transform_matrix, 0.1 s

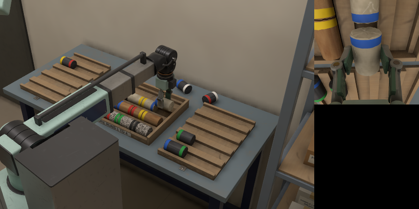R 50 -658 59, 0 0 -100, 12 -99 0, 47. Base. Camera -827 426 1082, 52 -61 -60, -76 -65 1
matrix: 0.993 0.117 0.003 0.050 0.117 -0.993 -0.001 -0.658 0.003 0.001 -1.000 0.059; gripper: 0.047
base: 0.000 0.000 0.000

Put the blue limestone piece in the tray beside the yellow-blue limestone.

matrix: 0.993 0.117 0.003 0.053 0.117 -0.993 -0.001 -0.657 0.003 0.001 -1.000 0.029; gripper: 0.035
